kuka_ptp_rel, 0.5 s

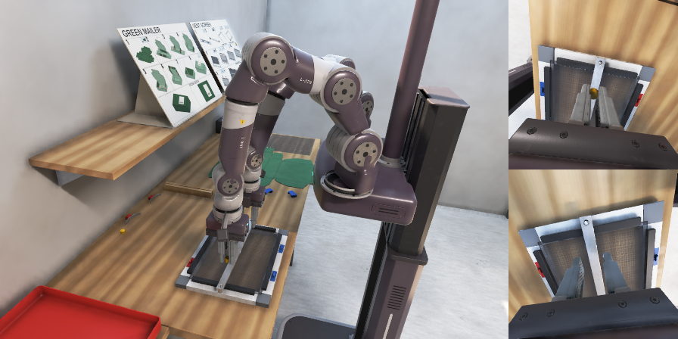R joints -49 43 28 85 0 24 -41, 333 123 67, 0 0 -100, -100 0 0, 33. L joints 29 28 29 114 1 9 -118, 325 334 100, -1 -1 -100, 100 2 -1, 14. Torso joints 825. Base. Camera 109 981 681, 21 -87 -44, -97 -26 4

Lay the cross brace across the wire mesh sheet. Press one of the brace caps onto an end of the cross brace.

R: PTP_REL {A1 0.03, A2 -0.16, A3 0.11, A4 0.20, A5 0.02, A6 -0.20, A7 -0.04}
L: PTP_REL {A1 2.65, A2 6.40, A3 0.95, A4 -5.48, A5 0.43, A6 -1.92, A7 -3.61}
L: GRIP(0.0)
